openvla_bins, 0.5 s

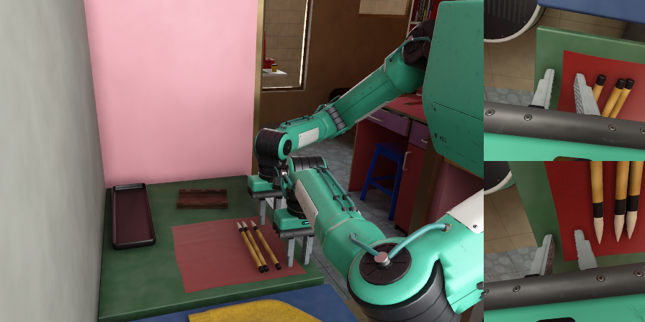R 72 153 1023, -3 94 35, -96 7 -26, 28. L 124 219 859, -3 93 36, -96 7 -26, 28. Base. Camera 1287, 2 -93 -37

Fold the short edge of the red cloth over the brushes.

123 129 126 129 128 129 16 123 128 127 129 127 129 16 128 128 128
